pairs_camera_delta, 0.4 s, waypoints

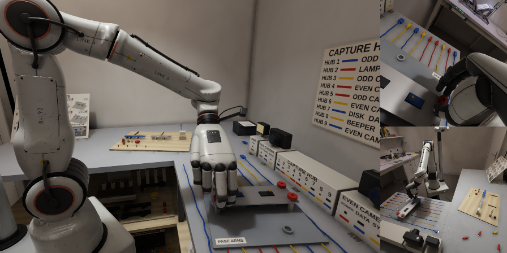R 84 187 497, 3 96 27, 5 27 -96, 27, tips 21 42 177, 34 90 178, 9 90 178, -13 59 87, -31 55 79. Base. Camera 380, 0 -96 -27

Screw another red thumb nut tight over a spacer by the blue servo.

position x=-1 y=-2 z=+12 grip=-1 thumb thumb_x=+0 thumb_y=+0 thumb_z=+0 index index_x=-1 index_y=+0 index_z=+0 middle middle_x=+0 middle_y=+0 middle_z=+0 ring ring_x=-1 ring_y=+0 ring_z=+6 little little_x=+1 little_y=+0 little_z=+4 | base forward=+0 left=+0 turn_left=+0.0
